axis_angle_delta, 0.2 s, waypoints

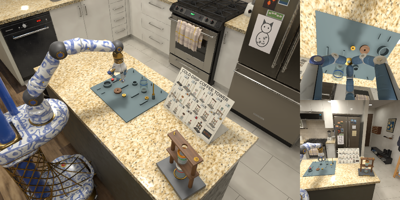R 565 -164 189, 1 1 -100, 30 95 1, 15, tips 0 -18 132, 12 6 133, -14 7 133. Base. Camera -109 -1222 1163, 48 55 -68, 75 -66 0

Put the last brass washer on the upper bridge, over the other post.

position: -2.9 -5.2 3.1; rotation: 0.00 0.00 -1.00 5.5; gripper: 0.0; thumb: 0.0 0.3 -0.1; index: -0.5 -0.3 -0.3; middle: 0.5 -0.2 -0.3
